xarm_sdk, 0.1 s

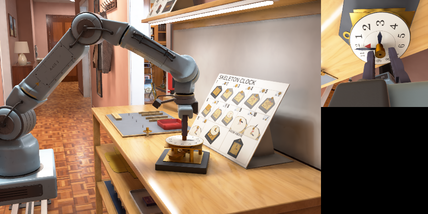R 590 -223 113, 1 0 -100, -35 -94 0, 26. Base. Camera 168 -1188 387, 33 93 -19, 94 -33 0
arm.set_servo_cartesian([589.8, -222.7, 112.6, -179.9, -0.3, -20.3])
arm.set_gripper_position(303)
base.move(0.0, 0.0, 0.0)

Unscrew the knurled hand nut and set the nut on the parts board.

arm.set_servo_cartesian([594.2, -225.3, 112.6, -179.9, -0.3, -48.8])
